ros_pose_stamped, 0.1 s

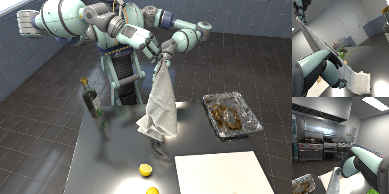R 661 -83 518, 21 52 -83, 93 16 34, 0, tips 16 39 125, 22 50 126, 6 48 126, -12 47 122. L 499 11 212, 26 -29 -92, -63 68 -39, 46, tips 15 -16 124, 21 -78 126, 4 -77 126, -12 -77 122. Camera 1081 -341 842, -62 30 -72, 48 87 -5
right_pose: {position: {x: 0.6607, y: -0.0827, z: 0.5182}, orientation: {x: -0.585, y: -0.756, z: -0.283, w: 0.077}}
right_gripper: {position: 0.0000}
right_thumb: {thumb_x: 0.0165, thumb_y: 0.0386, thumb_z: 0.1249}
right_index: {index_x: 0.0216, index_y: 0.0503, index_z: 0.1257}
right_middle: {middle_x: 0.0064, middle_y: 0.0482, middle_z: 0.1262}
right_ring: {ring_x: -0.0124, ring_y: 0.0474, ring_z: 0.1219}
left_pose: {position: {x: 0.4989, y: 0.0111, z: 0.2116}, orientation: {x: -0.357, y: 0.913, z: -0.186, w: 0.070}}
left_gripper: {position: 0.0460}
left_thumb: {thumb_x: 0.0153, thumb_y: -0.0164, thumb_z: 0.1244}
left_index: {index_x: 0.0212, index_y: -0.0776, index_z: 0.1257}
left_middle: {middle_x: 0.0043, middle_y: -0.0773, middle_z: 0.1255}
left_ring: {ring_x: -0.0124, ring_y: -0.0774, ring_z: 0.1219}

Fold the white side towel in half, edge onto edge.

right_pose: {position: {x: 0.6610, y: -0.0836, z: 0.5180}, orientation: {x: -0.585, y: -0.756, z: -0.283, w: 0.077}}
right_gripper: {position: 0.0005}
right_thumb: {thumb_x: 0.0198, thumb_y: 0.0740, thumb_z: 0.1064}
right_index: {index_x: 0.0184, index_y: 0.0296, index_z: 0.1147}
right_middle: {middle_x: 0.0056, middle_y: 0.0369, middle_z: 0.1187}
left_pose: {position: {x: 0.4919, y: -0.0242, z: 0.1787}, orientation: {x: -0.390, y: 0.904, z: -0.161, w: 0.068}}
left_gripper: {position: 0.0462}
left_thumb: {thumb_x: 0.0152, thumb_y: -0.0158, thumb_z: 0.1244}
left_index: {index_x: 0.0212, index_y: -0.0775, index_z: 0.1257}
left_middle: {middle_x: 0.0043, middle_y: -0.0778, middle_z: 0.1256}
left_ring: {ring_x: -0.0123, ring_y: -0.0774, ring_z: 0.1219}
